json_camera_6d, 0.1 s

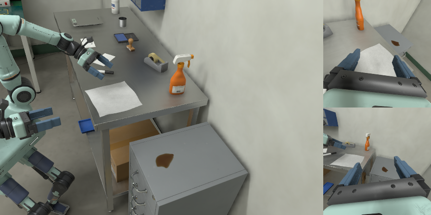R -371 30 912, 82 -25 51, 57 30 -76, 94. L -266 -176 1274, 80 56 20, -26 62 -74, 94. Camera 1714, 9 -75 -65
{"right": {"position": [-0.371, 0.030, 0.912], "rotation": [-0.038, -0.918, -0.394, 0.569, 0.305, -0.764], "gripper": 0.094}, "left": {"position": [-0.266, -0.176, 1.274], "rotation": [0.539, -0.541, -0.645, -0.256, 0.624, -0.738], "gripper": 0.094}}

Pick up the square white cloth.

{"right": {"position": [-0.371, 0.030, 0.912], "rotation": [-0.038, -0.918, -0.394, 0.569, 0.305, -0.764], "gripper": 0.094}, "left": {"position": [-0.253, -0.133, 1.294], "rotation": [0.632, -0.533, -0.563, -0.132, 0.641, -0.756], "gripper": 0.094}}
